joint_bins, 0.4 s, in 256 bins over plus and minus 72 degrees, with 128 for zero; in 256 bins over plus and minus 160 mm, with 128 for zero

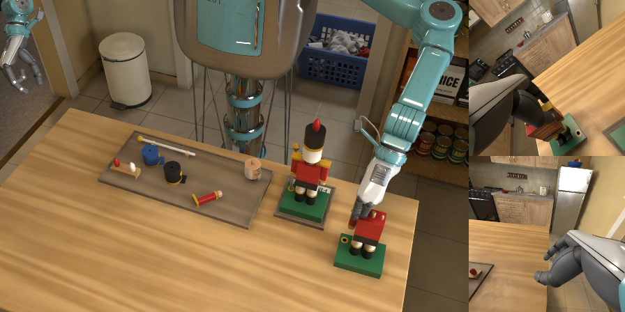R joints 28 87 -50 93 122 -23 3, 451 -450 1091, 14 56 -82, 97 -24 0, 17, tips 15 24 124, 15 70 126, 7 43 74. L joints 63 73 -77 81 86 -37 11, 511 473 1069, 1 -15 -99, -100 -3 -1, 5, tips 15 -33 124, 16 -61 125, 7 -45 63. Torso joints 481. Base. Camera 1231 488 1972, -62 -27 -73, -39 92 -1

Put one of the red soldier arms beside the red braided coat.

128 128 128 128 128 128 128 45 128 128 128 128 128 128 128 128 128 127 127 128 127 128 129 127 0 128 128 128 128 128 128 128 128 128 128 128 128 128
